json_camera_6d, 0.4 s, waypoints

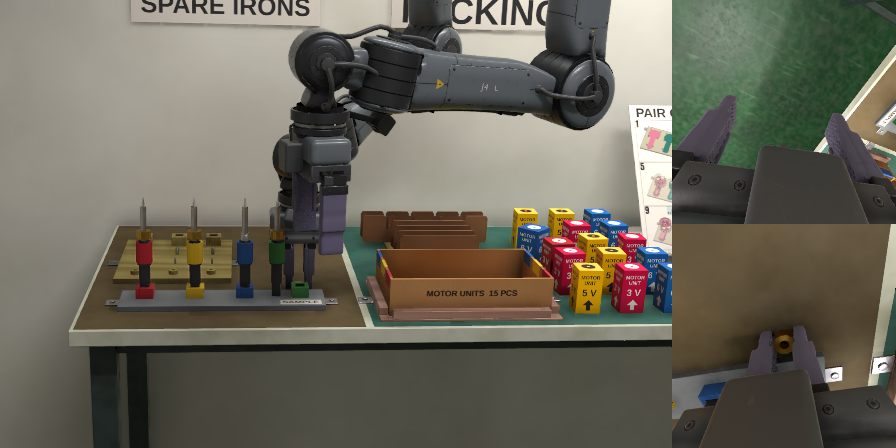R -62 96 1559, -3 96 27, 99 0 10, 21. L -23 10 1159, -3 96 27, -33 -26 91, 94. Base. Camera 528, 3 -96 -27
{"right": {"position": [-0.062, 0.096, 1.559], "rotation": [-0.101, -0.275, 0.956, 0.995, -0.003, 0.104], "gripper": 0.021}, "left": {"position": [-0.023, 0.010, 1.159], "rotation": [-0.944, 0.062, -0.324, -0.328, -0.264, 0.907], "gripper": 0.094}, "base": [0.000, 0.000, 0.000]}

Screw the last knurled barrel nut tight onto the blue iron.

{"right": {"position": [-0.061, 0.064, 1.550], "rotation": [-0.183, -0.274, 0.944, 0.983, -0.025, 0.183], "gripper": 0.014}, "left": {"position": [-0.023, 0.010, 1.159], "rotation": [-0.944, 0.062, -0.324, -0.328, -0.264, 0.907], "gripper": 0.094}, "base": [0.000, 0.000, 0.000]}
